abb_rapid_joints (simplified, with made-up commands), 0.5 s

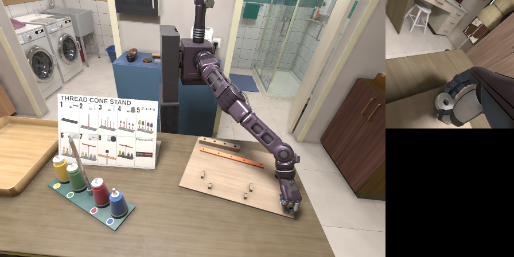R joints 12 88 -45 45 -98 39 -128, 266 -741 872, 0 0 -100, 16 -99 0, 27, tips 13 18 105, 20 57 105, 5 57 105, -8 34 54, -18 33 49. Torso joints 647. Base. Camera -192 -1080 1516, 18 77 -61, 98 -17 7
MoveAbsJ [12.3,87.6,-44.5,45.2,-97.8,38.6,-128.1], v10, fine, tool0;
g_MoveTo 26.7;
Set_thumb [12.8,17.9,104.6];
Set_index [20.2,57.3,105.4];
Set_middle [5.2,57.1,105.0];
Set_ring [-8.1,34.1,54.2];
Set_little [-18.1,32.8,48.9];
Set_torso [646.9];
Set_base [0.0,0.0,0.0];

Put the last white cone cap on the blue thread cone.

MoveAbsJ [11.7,91.0,-44.4,47.9,-95.9,40.1,-127.9], v50, fine, tool0;
g_MoveTo 10.7;
Set_thumb [15.0,45.8,95.4];
Set_index [18.2,42.3,100.3];
Set_middle [5.0,44.0,99.8];
Set_ring [-8.1,34.1,51.0];
Set_little [-17.5,33.1,45.6];
